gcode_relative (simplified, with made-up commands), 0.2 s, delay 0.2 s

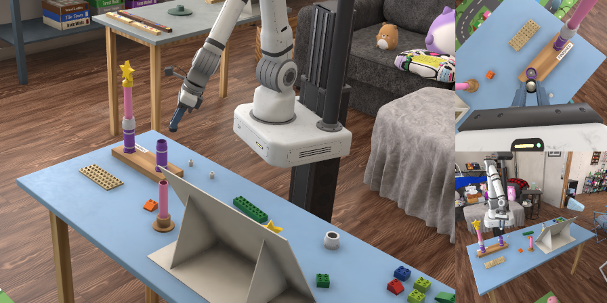R 459 69 196, 38 -17 -91, -41 -91 0, 19. Camera 1112 1711 1035, -40 -79 -47, -90 44 5

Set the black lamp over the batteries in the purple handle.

G91 G1 X1.0 Y0.0 Z-4.5 A0.4 B0.0 C0.0 S16.2
